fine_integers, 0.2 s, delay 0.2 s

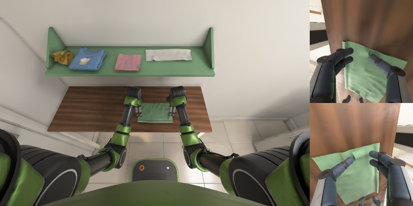R 501 -118 838, -33 7 -94, -94 5 33, 37, tips 0 -27 145, 12 26 146, -12 27 147. L 499 113 834, -34 -7 -94, 94 3 -34, 37, tips 0 28 145, 12 -27 146, -12 -27 147. Base. Camera 103 0 1616, 52 0 -85, 0 -100 0
50057,-11768,83772,19994,-21215,-4175,3660,0,-2722,14528,1152,2627,14645,-1152,2668,14663,49894,11299,83402,-20097,-21061,4237,3728,0,2773,14521,1152,-2661,14646,-1152,-2669,14657,0,0,0

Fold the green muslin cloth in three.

48774,-11433,86018,20777,-21956,-2962,3678,0,-2731,14523,1152,2670,14714,-1151,2710,14675,49126,11222,85903,-20867,-21869,2976,3740,0,2760,14516,1152,-2664,14639,-1152,-2741,14664,2,6,3
